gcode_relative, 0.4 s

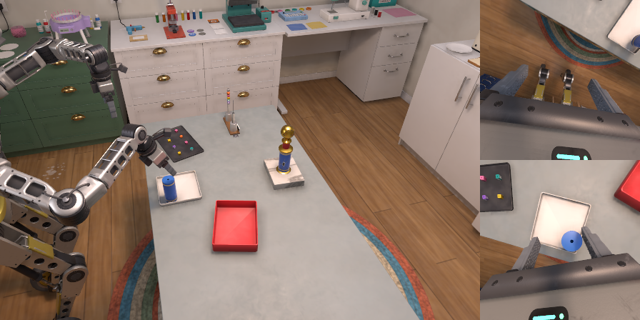R 572 -245 947, 42 11 -90, 26 -97 0, 76. L 464 41 1073, 0 0 -100, 0 -100 0, 110. Base. Camera 346 -1233 1787, 36 68 -64, 88 -47 0

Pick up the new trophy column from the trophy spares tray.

T1 G91 G1 X-20.8 Y-21.7 Z-12.5
